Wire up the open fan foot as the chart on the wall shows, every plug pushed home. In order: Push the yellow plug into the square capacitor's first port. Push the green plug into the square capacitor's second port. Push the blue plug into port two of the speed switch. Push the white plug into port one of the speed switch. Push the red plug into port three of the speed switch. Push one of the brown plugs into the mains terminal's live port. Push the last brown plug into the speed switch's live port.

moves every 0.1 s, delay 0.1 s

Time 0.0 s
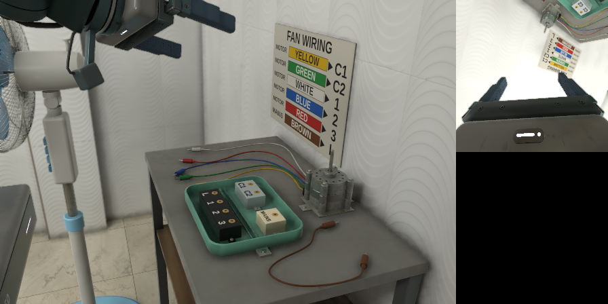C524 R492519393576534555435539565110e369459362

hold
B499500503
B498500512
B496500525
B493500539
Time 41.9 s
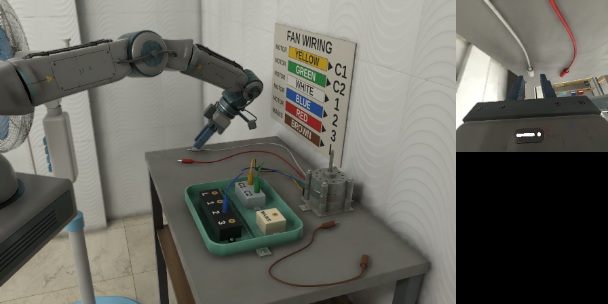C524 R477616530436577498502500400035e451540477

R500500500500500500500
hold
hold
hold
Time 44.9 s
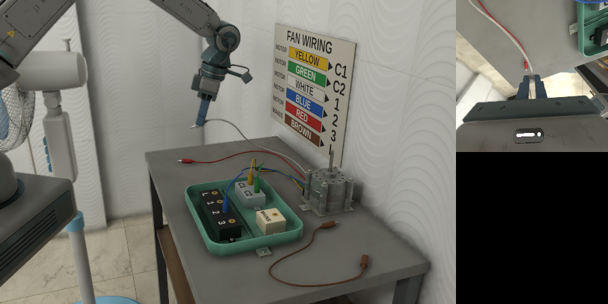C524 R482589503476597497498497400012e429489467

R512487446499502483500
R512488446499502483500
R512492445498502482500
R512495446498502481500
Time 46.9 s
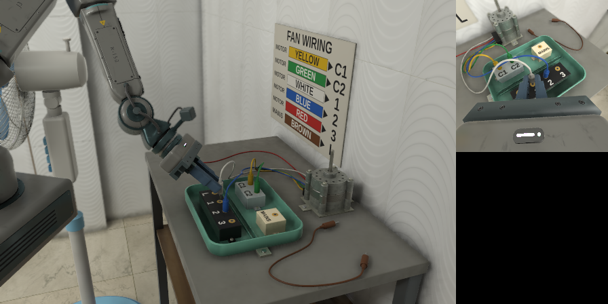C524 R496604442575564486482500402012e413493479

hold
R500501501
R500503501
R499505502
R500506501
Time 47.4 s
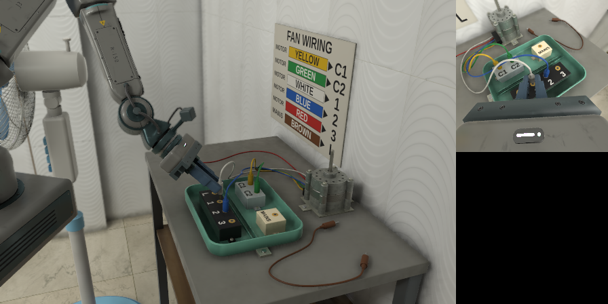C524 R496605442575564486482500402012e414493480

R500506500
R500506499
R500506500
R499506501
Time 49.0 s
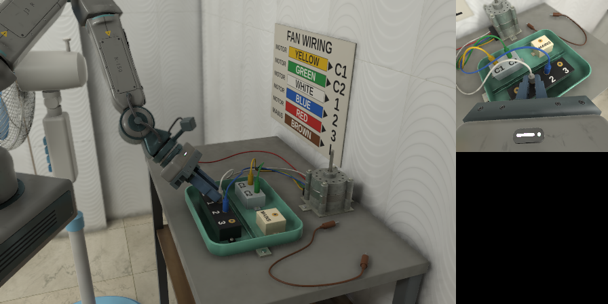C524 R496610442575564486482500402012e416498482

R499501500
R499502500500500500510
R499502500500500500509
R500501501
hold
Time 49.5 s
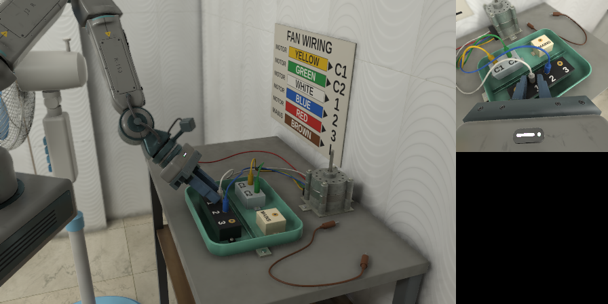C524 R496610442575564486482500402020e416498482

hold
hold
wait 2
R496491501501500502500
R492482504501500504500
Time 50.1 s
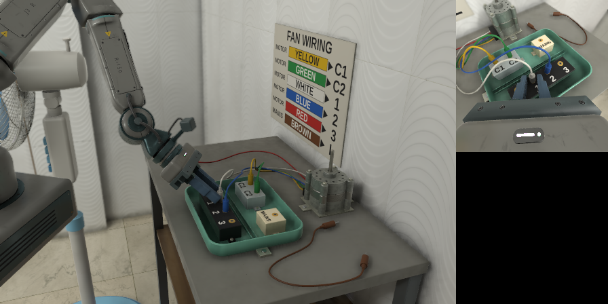C524 R496610442575564486482500402021e416498482

R488475509502500510500
R487474514503500516500
R487474519504500519500
R488476522504500520500
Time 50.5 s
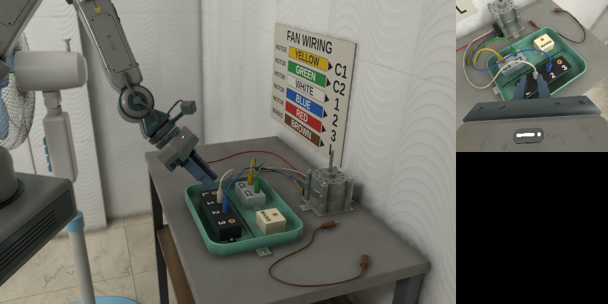C524 R492601446566574488482500402021e410483472

R488480527504501520500
R489482530504501520500
R489486533503500520500
R489488536503500520505
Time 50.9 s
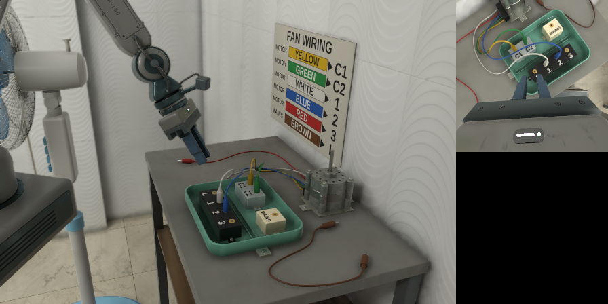C524 R487593456544590492481501402021e407471457

R488492538504500520500
R489495539504501520503
R489499539504501520500
R489503540504500520504
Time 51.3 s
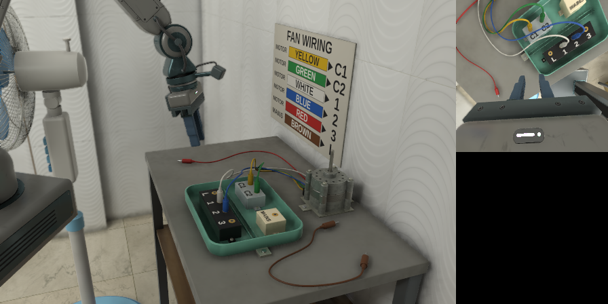C524 R483589471518598497481500402029e411471453

R489506540505500520500
R490508539505500520503
R490512538504501520500
R490516536504500520500
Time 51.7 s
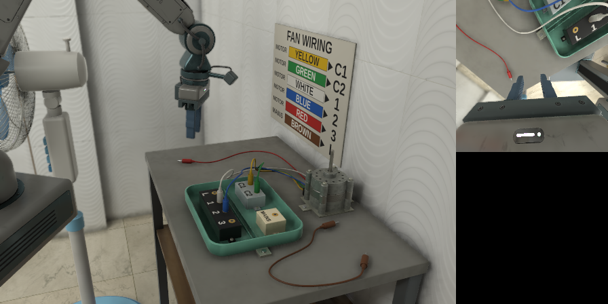C524 R478590487490599503480501402036e421477458

R491519533504500520500
R492522530504500520500
R493525526504501520500
R493528523505501520500
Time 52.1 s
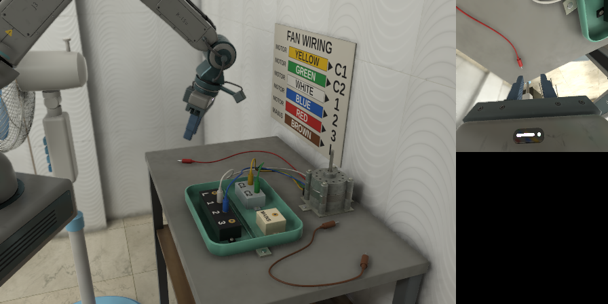C524 R474598501463593507480500402036e434490465

R495530518505501519500
R497531513504501519500
R498528508503500516500
R499522503503500512500
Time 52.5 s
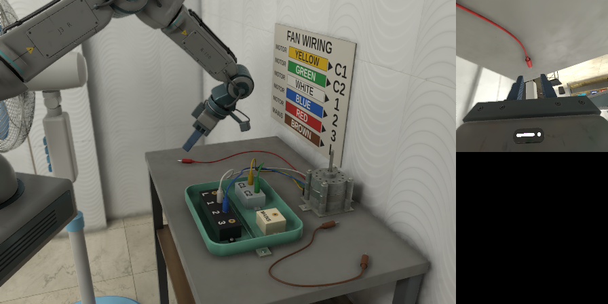C524 R472609509439578513480500402036e448509468

R499512501502500506500
hold
hold
R500500500
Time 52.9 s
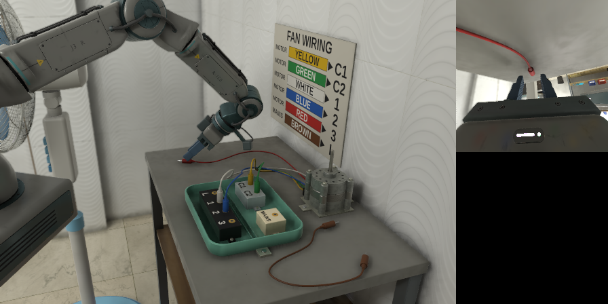C524 R472615510431571514480500402036e453518468

hold
R500502500500498500487
R498505500500495500500
R498508501500493500500
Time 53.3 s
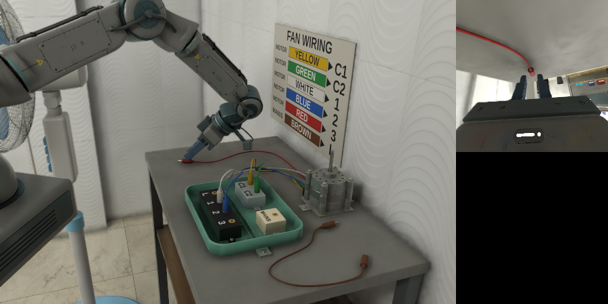C524 R472616510431571513481500402023e453519468

R498508501500493500500
R498508500500495500500
R499506500
R500504500
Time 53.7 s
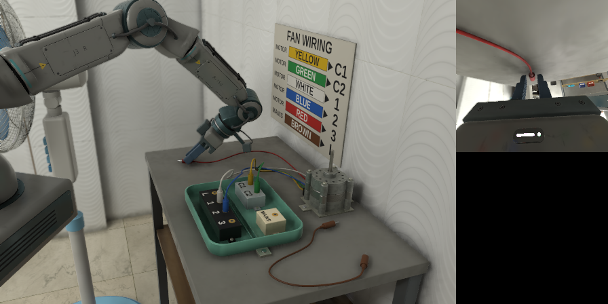C524 R471619510430571508489500401023e453523470

hold
R500501499
R500501499500500500478
hold
hold
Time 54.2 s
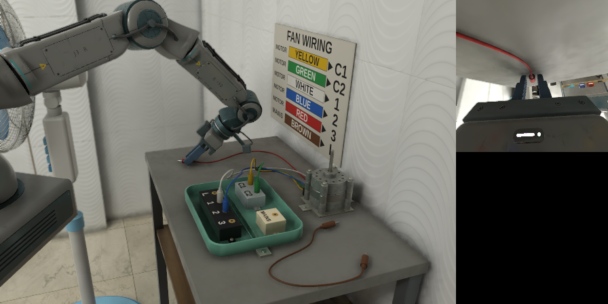C524 R471620510430571508489500401023e454523470

hold
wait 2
R500491499499500499500
R501480497499500497500
R502468493499500492500
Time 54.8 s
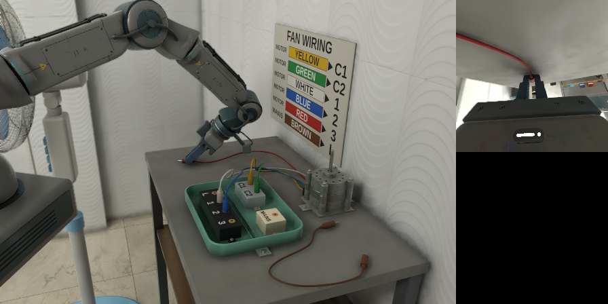C524 R471619510430571507489500401012e453523470

R504462487498500488500
R507459478498500485500
R510460469497500483500
R513463461497501483500
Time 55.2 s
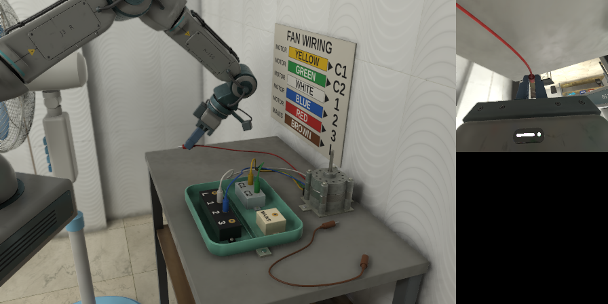C524 R473605505441581506489500401012e446505467

R514467457497501483500
R516473453497500483500
R517477451497500484500
R518481449497500484500
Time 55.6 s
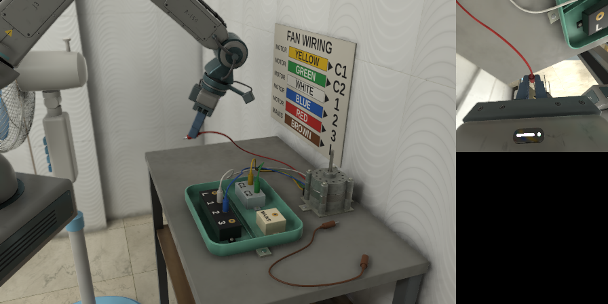C524 R479591488463593504488499401012e435486458

R518483448497500484500
R518486447497500483500
R519489446497501483500
R519492446497501482500
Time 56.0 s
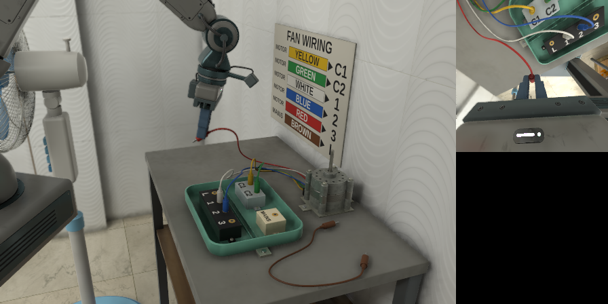C524 R486584467485599501487499401012e426474448

R519495447497501481500
R518498449497500481500
R517502452497500481500
R516506458497501481500
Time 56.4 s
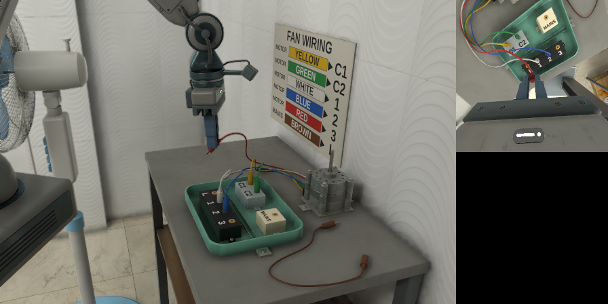C524 R494582445510599497485499401012e420468439

R514509463497501480500
R511513470497501480500
R510517475497501480500
R508521481497501481500
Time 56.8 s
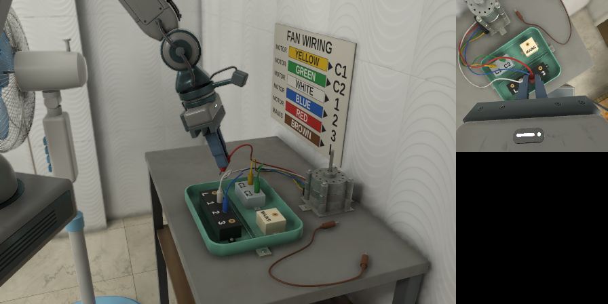C524 R499586430537593493484499401012e419466436

R507524486497500481500
R504527492497500481500
R503528495498501482500e532525517
R501526498499501486500e530525516
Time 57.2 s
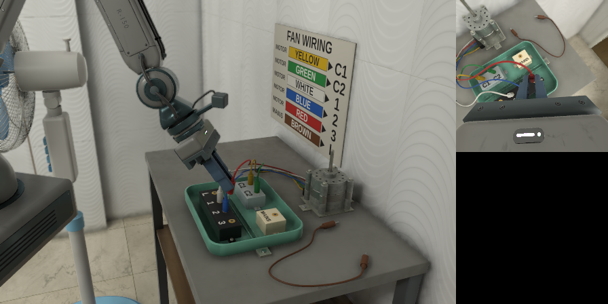C524 R502595423559580489483499401012e427471439

R501521499499500492500
R500512500
hold
hold
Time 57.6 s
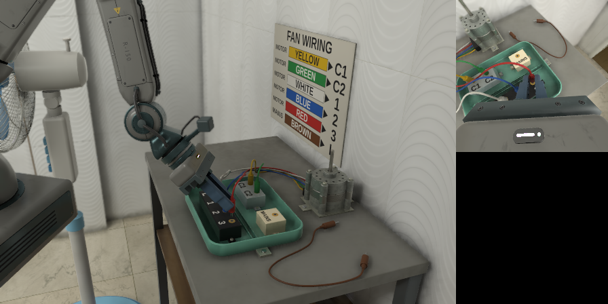C524 R502604423569571487482500402012e436479445

hold
hold
R501501501
R500504501
R500506501
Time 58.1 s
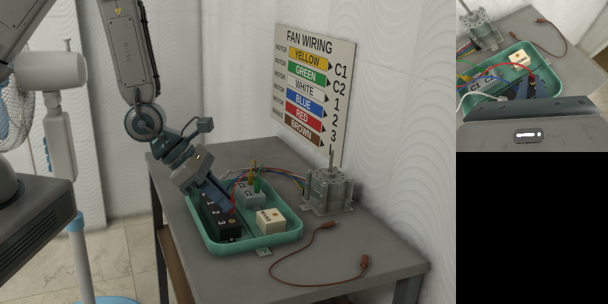C524 R502604423569571487482500402012e437479445

R500506500
R500506500
R500506500
R500507501
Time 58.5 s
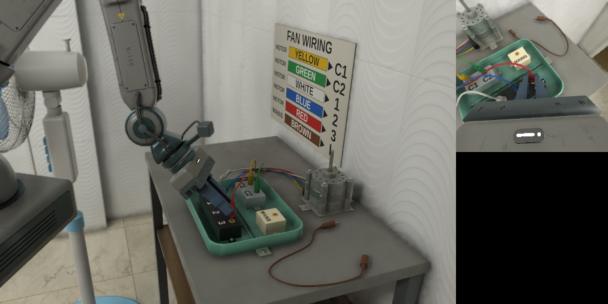C524 R502606423569571487482500402012e439481446

R500506501
R500507501
R500507501
R500509501
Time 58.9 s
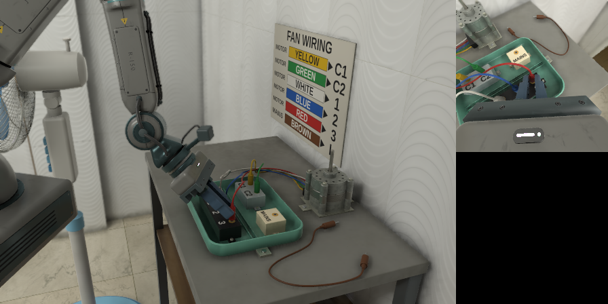C524 R502608423570570487482500402012e440483447

R500510501
R500508501
R500508501
hold
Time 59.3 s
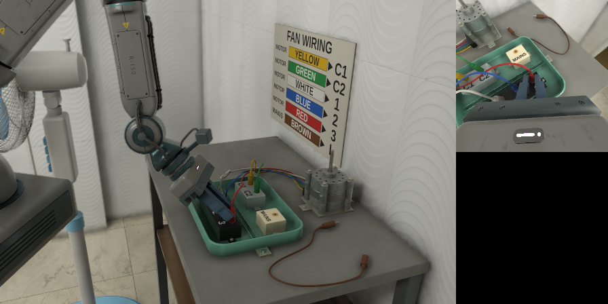C524 R502609423571569487482500402012e442485448

hold
R500503501
R500499500
hold
hold
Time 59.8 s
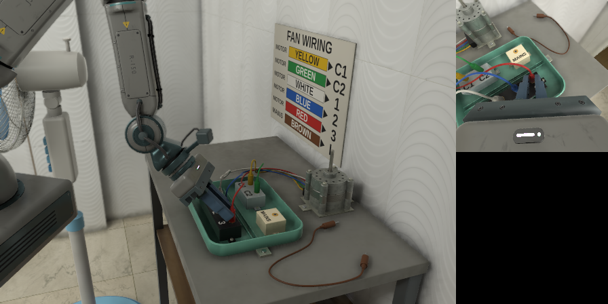C524 R502609423570570487482500402012e441484447

hold
hold
R499498501
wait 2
R499499501
R499501501500500499510
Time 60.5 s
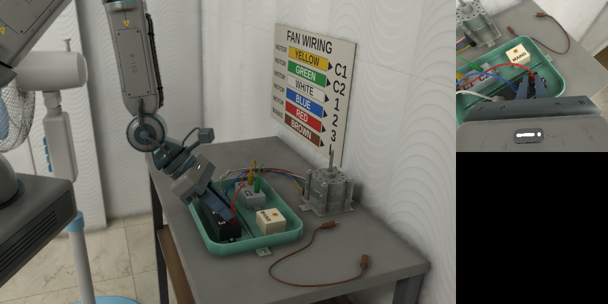C524 R503609423569571487482499402012e441484447

R499501500500500499509
hold
hold
R500499500
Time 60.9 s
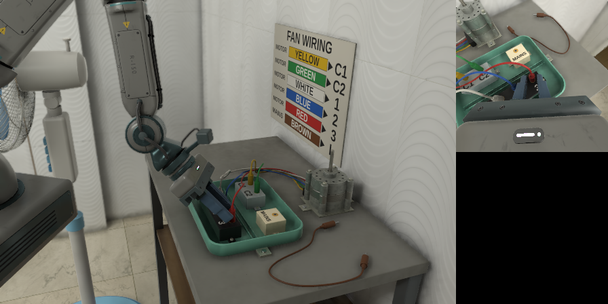C524 R502610423570570487482500402021e441484447

hold
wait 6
R501501500
hold
hold
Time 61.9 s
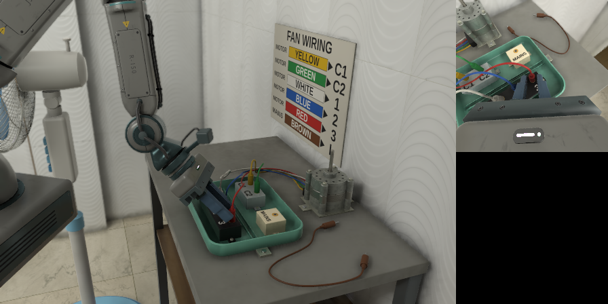C524 R502610423570570487482500402021e441484447

hold
R497491500502501501500
R496483500504503502500
R497478499508507504500
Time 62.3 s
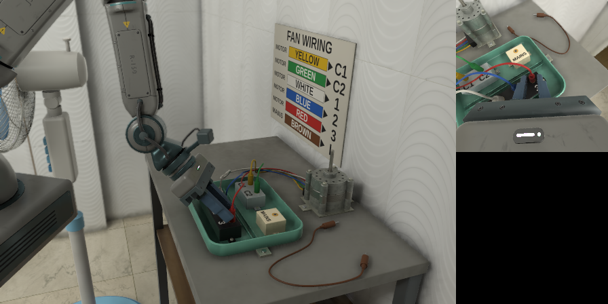C524 R502609423569571487482500402021e440483446

R500479499511510506500
R506479499513512507500
R509480498514512508500
R512482497514512508500
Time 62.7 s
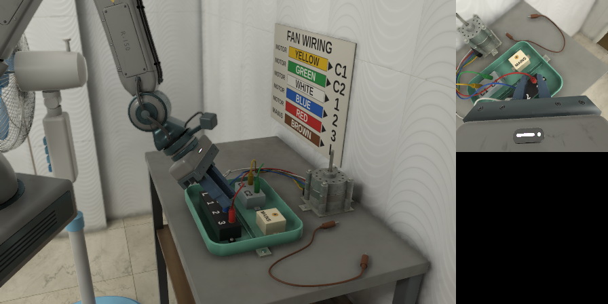C524 R502600423563577489469512406020e433474437

R515484494513512508500
R518486494513512507500
R520488494514512507500
R522489492514512507500
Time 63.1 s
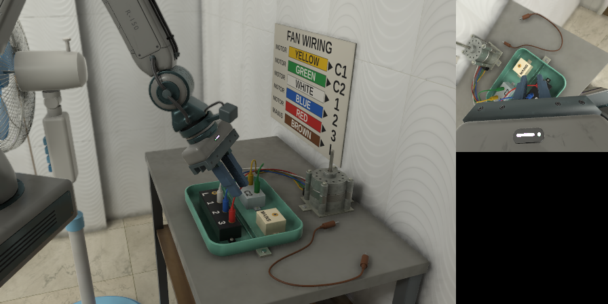C524 R508593421552585495452525416021e430469426

R524491491514512508503
R525493492514512508500
R527494491514512507505
R528496490514512507500
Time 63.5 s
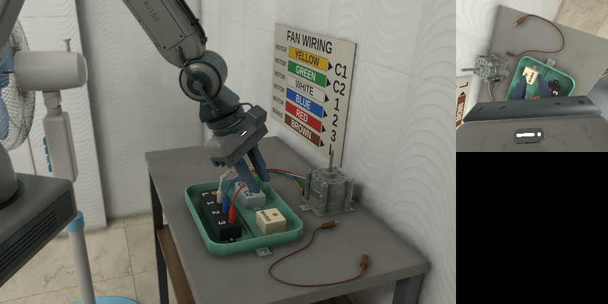C524 R517590418543590504435534432024e435470415

R528498490514512507503
R529500490514512507500
R529502490513512507500
R529504490513512507500
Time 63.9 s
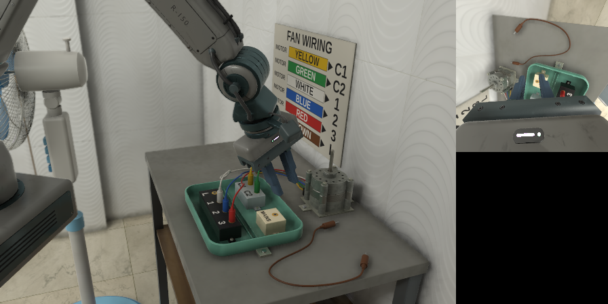C524 R529589414535592515422538451029e443476407

R529505490514512507505
R529507489514512507500
R528508489514513507500
R526511490514513507500
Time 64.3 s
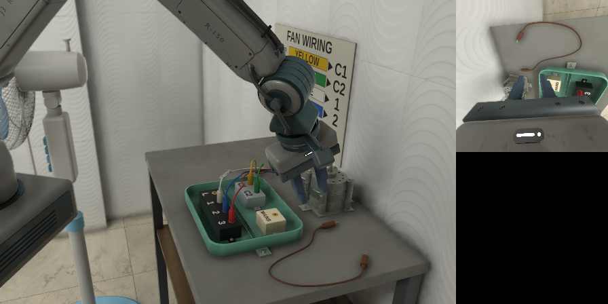C524 R541590409529592528411537472034e453485401

R525512491514512507500
R524514491513512507500
R523515491513512507500
R520517492514512507500
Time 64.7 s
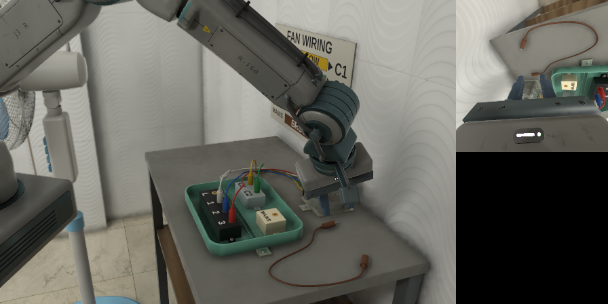C524 R551595406526588540405530495034e462497395

R518519492514512507500
R517521493514513507500
R515522494513513507500
R512523496514512507500
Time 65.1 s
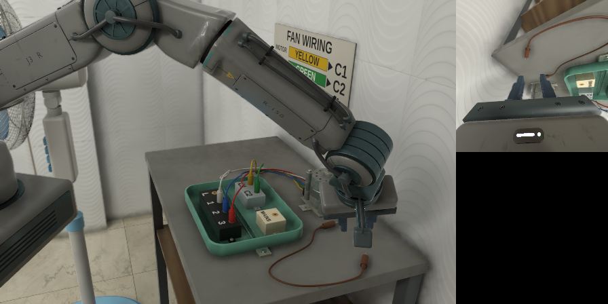C524 R559603402525582552403519516034e469512388

R509524496514512506500
R506524497512511506500
R504520498510510505500
R501512500506506503500
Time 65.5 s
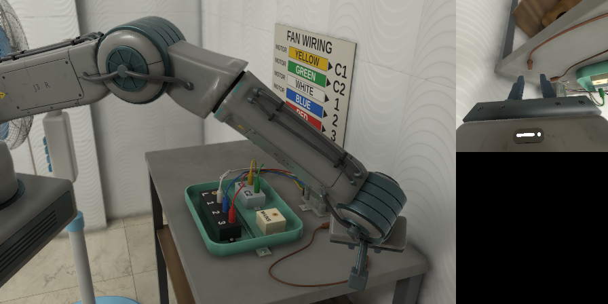C524 R563612401527573562406505535034e473526383

hold
hold
hold
hold
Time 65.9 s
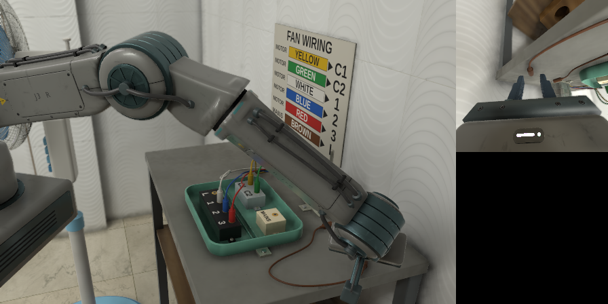C524 R563616401528571565408500540034e473529381

R501503500500499500489
R501506500500498500500
R501509500
R501508500
R500506500
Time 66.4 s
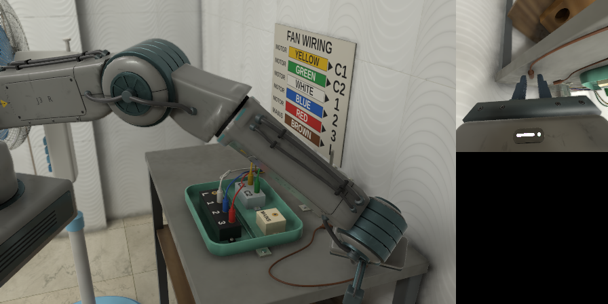C524 R564618400527571565407500538023e474532381

R500505500
R500503500
hold
R500501500500500500478
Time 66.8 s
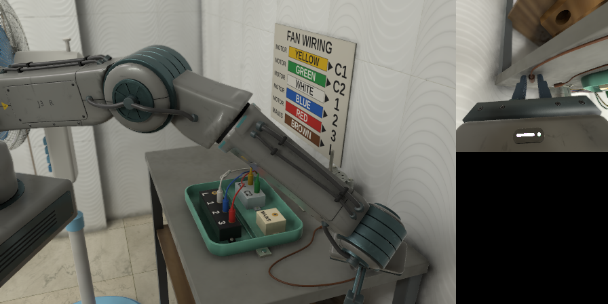C524 R564620400527571565407500538023e474534381

hold
hold
hold
hold
hold
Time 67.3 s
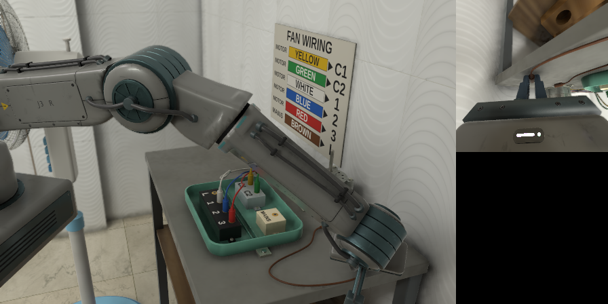C524 R564620400527571565408500538011e474534381

R499490501498499501500
R498478502496499501500
R496464504491497501500
R492459506486496502500
R488456510482495502500
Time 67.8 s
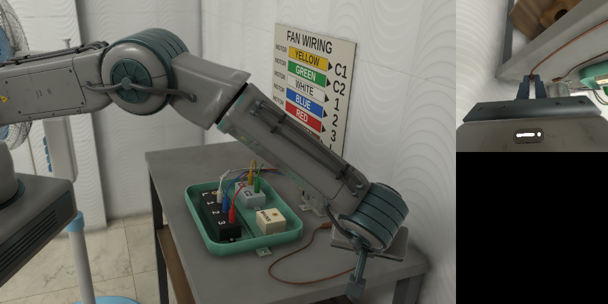C524 R563612401525574562407501536011e473526384

R483457514481495502500
R479461517480495503500
R477467518480494503500
R475473520480494503500
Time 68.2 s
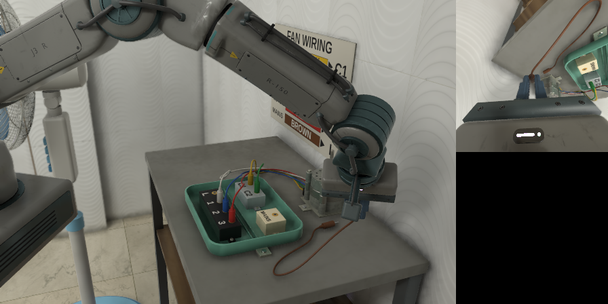C524 R557595406520588542405507529011e468505398

R473477521480495503500
R472481522480495503500
R473485521479494503500
R474490520479494503500e479483539
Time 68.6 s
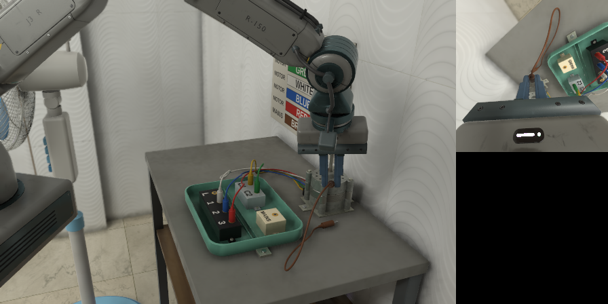C524 R546585414514597518402511519011e459491416

R475493520480495503500e480487538
R476497518480495502500
R477501517480495503500
R480505515480494503500
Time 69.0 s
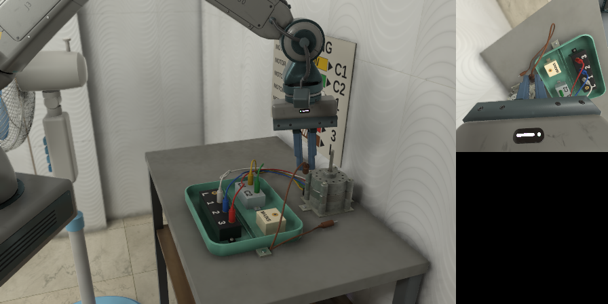C524 R536582422510599491401511509011e451486432

R483509513480495503500
R486513510480495502500
R487517508479495502500
R490520506479494502500
